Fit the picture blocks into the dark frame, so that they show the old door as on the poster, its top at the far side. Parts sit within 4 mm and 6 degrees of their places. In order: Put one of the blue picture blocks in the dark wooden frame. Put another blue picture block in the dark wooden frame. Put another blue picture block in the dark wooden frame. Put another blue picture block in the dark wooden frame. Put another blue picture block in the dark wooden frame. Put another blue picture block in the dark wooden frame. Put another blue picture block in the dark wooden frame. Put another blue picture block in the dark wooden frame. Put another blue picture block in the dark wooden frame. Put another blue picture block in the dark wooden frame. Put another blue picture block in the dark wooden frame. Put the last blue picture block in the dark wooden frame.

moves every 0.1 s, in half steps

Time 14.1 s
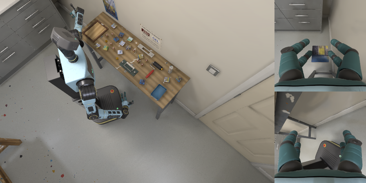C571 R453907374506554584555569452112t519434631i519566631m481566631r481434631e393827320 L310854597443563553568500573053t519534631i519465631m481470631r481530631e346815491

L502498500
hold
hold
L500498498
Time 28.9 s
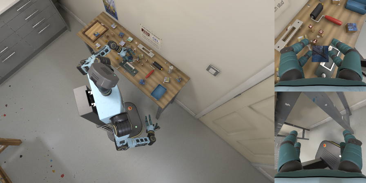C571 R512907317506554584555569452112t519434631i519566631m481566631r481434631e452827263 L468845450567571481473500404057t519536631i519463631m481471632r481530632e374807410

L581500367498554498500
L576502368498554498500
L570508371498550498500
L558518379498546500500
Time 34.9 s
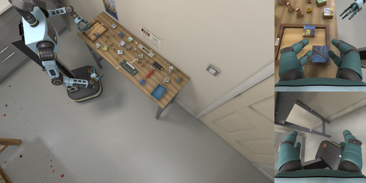C571 R370907447508554584554569451112t519434631i519566631m481566631r481434631e309827395 L346855545552571452432499426057t519536631i519463631m481471632r481530632e244811552

L498510500
hold
hold
hold
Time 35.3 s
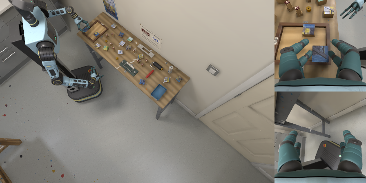C571 R370907447508554584554569451112t519434631i519566631m481566631r481434631e309827395 L346857545552571452432500426057t519536631i519463631m481471632r481530632e244812552

hold
hold
hold
hold
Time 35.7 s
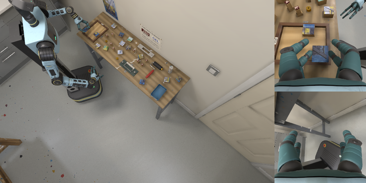C571 R370907447508554584554569451112t519434631i519566631m481566631r481434631e309827395 L346857545552571452432500426057t519536631i519463631m481471632r481530632e244812552

L505502497
L507504495
L507506497500500498500
L504508499
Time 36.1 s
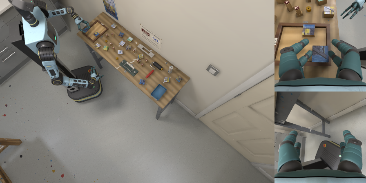C571 R370907447508554584554569451112t519434631i519566631m481566631r481434631e309827395 L347857545552571452432500426057t519536631i519463631m481471632r481530632e244812552

L502514498
L500520498
L500524498
L498524500
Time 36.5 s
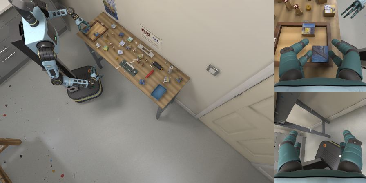C571 R370907447508554584554569451112t519434631i519566631m481566631r481434631e309827395 L347860545552570452432500426057t519536631i519463631m481471632r481530632e245813551

L498522500
L498520500
L498514500
L498508500
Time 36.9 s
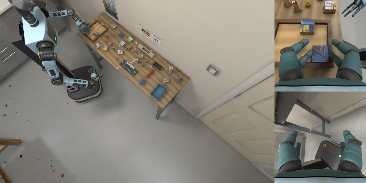C571 R370907447508554584554569451112t519434631i519566631m481566631r481434631e309827395 L347863545552570452432500426057t519536631i519463631m481471632r481530632e245813551

L496504499
L494500499
hold
hold
